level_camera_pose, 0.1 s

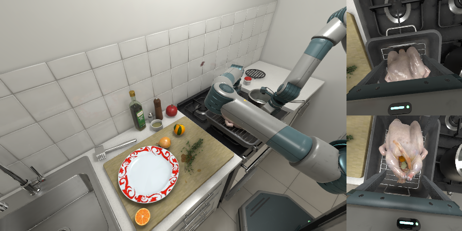R 442 671 679, -22 94 26, 78 0 63, 128. L 319 680 806, 0 100 1, 78 -1 63, 128. Base. Camera 788, -3 67 74, 100 4 0
R611668420478594526578500563128 L580670452500600501578499563128 B500500500

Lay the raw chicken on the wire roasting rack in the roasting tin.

R613656417 L580658451500600501578500563128
